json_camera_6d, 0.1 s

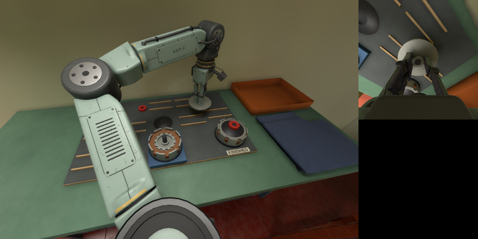R 94 -97 601, 0 69 73, 57 -60 57, 28. Base. Camera 1312, 0 -70 -71
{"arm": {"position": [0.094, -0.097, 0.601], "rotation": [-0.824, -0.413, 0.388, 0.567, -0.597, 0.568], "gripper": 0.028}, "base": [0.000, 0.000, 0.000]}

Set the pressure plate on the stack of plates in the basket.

{"arm": {"position": [0.062, -0.072, 0.560], "rotation": [-0.824, -0.405, 0.396, 0.567, -0.588, 0.577], "gripper": 0.020}, "base": [0.000, 0.000, 0.000]}
